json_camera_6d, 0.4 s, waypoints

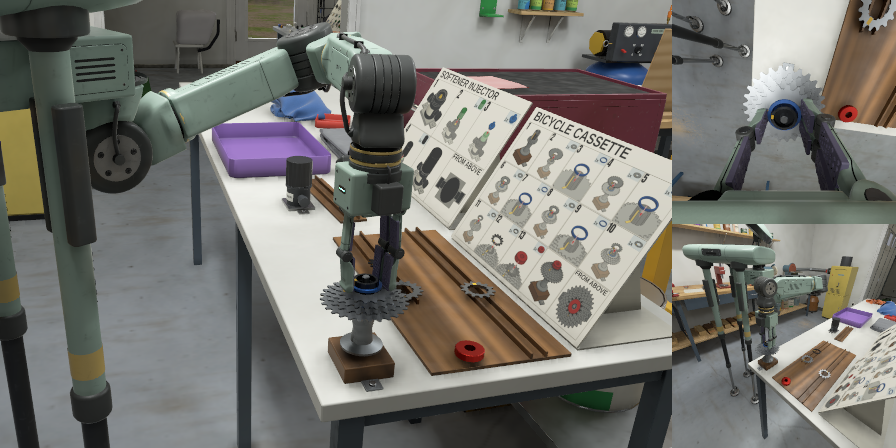R 39 65 874, -5 93 37, 90 -12 41, 41. Base. Camera 1322, 5 -93 -37
{"arm": {"position": [0.039, 0.065, 0.874], "rotation": [-0.425, -0.360, 0.831, 0.904, -0.115, 0.412], "gripper": 0.041}, "base": [0.000, 0.000, 0.000]}

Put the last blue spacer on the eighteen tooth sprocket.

{"arm": {"position": [0.039, 0.069, 0.876], "rotation": [-0.425, -0.359, 0.831, 0.904, -0.115, 0.413], "gripper": 0.056}, "base": [0.000, 0.000, 0.000]}
